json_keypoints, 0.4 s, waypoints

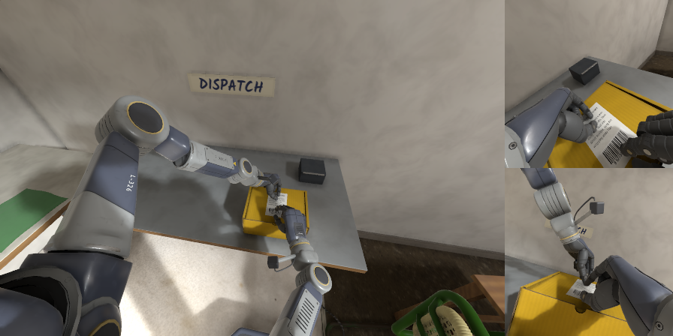R 496 -7 130, 65 46 -60, 70 -6 72, 3, tips 16 34 124, 16 60 126, 6 43 71, -10 41 64, -22 40 58. L 587 1 117, -11 -32 -94, -91 42 -4, 0, tips 17 -37 123, 16 -58 124, 7 -44 74, -10 -40 65, -21 -39 59. Base. Head 10 42. Camera 115 15 686, 73 13 -67, 17 -98 0
{"right": {"points": [417.9, -62.9, 201.2, 488.5, -6.4, 121.5, 504.5, -7.8, 137.9], "thumb": [15.6, 33.9, 124.2], "index": [16.0, 60.4, 125.9], "middle": [6.4, 43.4, 70.9], "ring": [-9.7, 40.8, 64.3], "little": [-21.7, 39.7, 57.8]}, "left": {"points": [599.9, 39.5, 230.0, 578.0, 4.8, 116.7, 596.2, -3.5, 117.5], "thumb": [17.5, -37.5, 122.7], "index": [16.1, -57.9, 123.7], "middle": [6.6, -43.7, 73.6], "ring": [-10.0, -40.5, 65.4], "little": [-21.4, -39.0, 59.0]}, "base": [0.0, 0.0, 0.000], "head": [0.175, 0.735]}

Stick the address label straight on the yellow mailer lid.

{"right": {"points": [415.1, -63.3, 202.2, 485.6, -6.8, 122.5, 501.5, -8.2, 138.8], "thumb": [15.5, 33.7, 124.3], "index": [16.0, 59.7, 125.4], "middle": [6.4, 43.3, 73.9], "ring": [-9.7, 40.6, 65.1], "little": [-20.8, 38.8, 59.7]}, "left": {"points": [598.3, 40.2, 225.7, 569.4, 8.7, 112.2, 601.6, -6.1, 113.7], "thumb": [12.0, -23.4, 126.2], "index": [14.8, -65.2, 126.3], "middle": [6.6, -43.6, 73.9], "ring": [-10.1, -40.6, 66.0], "little": [-21.1, -39.1, 59.3]}, "base": [0.1, 0.2, 0.000]}
